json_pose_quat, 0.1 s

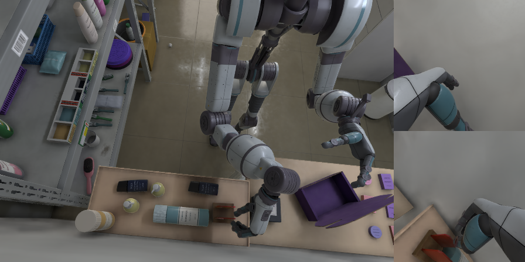R 746 -143 146, 0 -50 -87, 100 0 0, 13, tips 21 41 153, 30 74 154, 6 75 155. L 571 137 377, 61 -78 15, -79 -61 4, 119, tips 21 13 152, 30 -130 154, 6 -130 154. Base. Camera 760 -348 1045, -37 4 -93, -5 100 6
{"right": {"position": [0.746, -0.143, 0.146], "rotation": [0.184, 0.682, 0.684, -0.183], "gripper": 0.013, "thumb": [0.021, 0.041, 0.153], "index": [0.030, 0.074, 0.154], "middle": [0.006, 0.075, 0.155]}, "left": {"position": [0.571, 0.137, 0.377], "rotation": [0.344, 0.593, -0.274, 0.675], "gripper": 0.119, "thumb": [0.021, 0.013, 0.152], "index": [0.030, -0.130, 0.154], "middle": [0.006, -0.130, 0.154]}, "base": [0.000, 0.000, 0.000]}

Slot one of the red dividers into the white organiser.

{"right": {"position": [0.747, -0.145, 0.139], "rotation": [0.184, 0.682, 0.684, -0.182], "index": [0.030, 0.075, 0.155]}}
